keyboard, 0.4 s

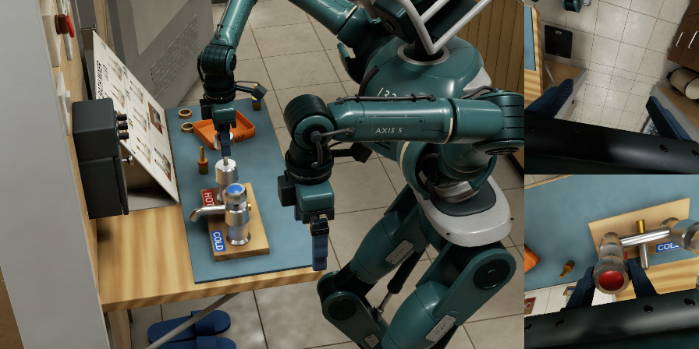R -127 1086 1596, -1 100 -1, 18 -1 -98, 46. L 39 867 1015, 0 100 0, 19 0 -98, 110. Base. Camera 1263, -2 59 81, 100 4 0

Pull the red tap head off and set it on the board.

R> d3 r2 w29 x10
